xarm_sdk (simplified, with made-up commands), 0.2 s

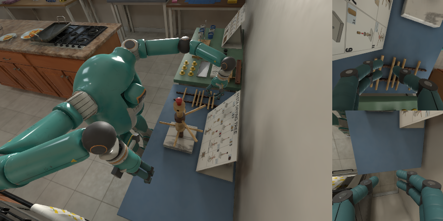R 368 -400 379, 18 1 -98, 98 0 18, 34, tips 0 -26 146, 12 25 146, -12 25 147. L 545 211 185, -20 -2 -98, -96 -17 20, 18, tips 0 18 145, 12 -17 147, -12 -17 146. Base. Camera 549 -512 902, -27 58 -77, 95 31 -10
right.set_servo_cartesian([367.5, -400.5, 379.5, 169.5, -0.4, 89.9])
right.set_gripper_position(227)
right.move_thumb(0.0, -26.1, 145.7)
right.move_index(11.5, 24.6, 146.3)
right.move_middle(-11.5, 24.9, 146.8)
left.set_servo_cartesian([544.7, 211.4, 184.9, 168.6, 0.7, -80.0])
left.set_gripper_position(122)
left.move_thumb(0.0, 18.3, 145.2)
left.move_index(11.5, -16.5, 146.7)
left.move_middle(-11.5, -17.2, 146.3)
base.move(0.0, 0.0, 0.0)

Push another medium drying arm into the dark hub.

right.set_servo_cartesian([367.5, -400.5, 379.5, 169.6, -0.4, 89.9])
right.set_gripper_position(224)
right.move_thumb(0.0, -26.0, 145.8)
right.move_index(11.5, 24.3, 146.2)
right.move_middle(-11.5, 24.3, 146.8)
left.set_servo_cartesian([554.3, 255.6, 143.9, 169.1, 0.6, -84.4])
left.move_thumb(0.0, 17.6, 145.3)
left.move_index(11.5, -16.5, 146.1)
left.move_middle(-11.5, -16.7, 145.7)
